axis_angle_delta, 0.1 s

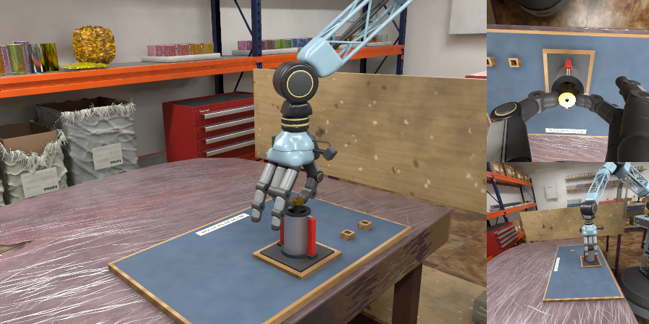R 705 205 149, 0 -1 -100, 13 99 -1, 21, tips 0 -25 158, 30 95 176, 0 20 160, -30 95 176. Base. Camera 200 962 523, 63 -72 -29, -76 -65 -3

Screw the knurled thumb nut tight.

position: -0.1 -0.1 0.0; rotation: 0.00 0.00 -1.00 24.3; gripper: 0.7; thumb: 0.0 0.6 -0.2; index: 0.0 0.0 0.0; middle: 0.0 -1.0 -0.4; ring: 0.0 0.0 0.0
base: 0.0 0.0 0.0
